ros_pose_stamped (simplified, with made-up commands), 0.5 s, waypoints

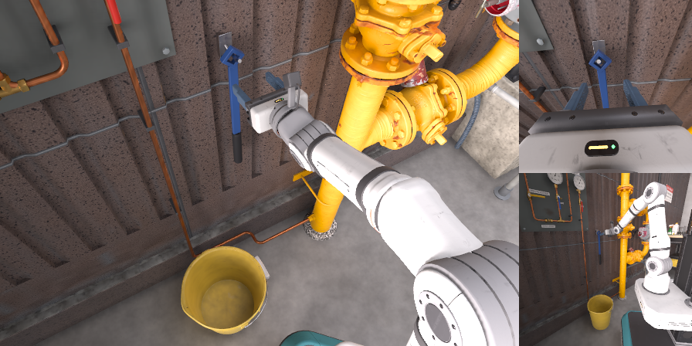R 448 -489 978, 68 -69 -22, -71 -70 0, 66. Camera 284 79 1568, 13 -52 -84, -96 -28 2
pose: {position: {x: 0.4478, y: -0.4890, z: 0.9776}, orientation: {x: 0.723, y: -0.300, z: 0.574, w: 0.242}}
gripper: {position: 0.0660}

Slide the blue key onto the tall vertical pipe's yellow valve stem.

pose: {position: {x: 0.4813, y: -0.5125, z: 0.8542}, orientation: {x: 0.721, y: -0.304, z: 0.574, w: 0.242}}
gripper: {position: 0.0560}
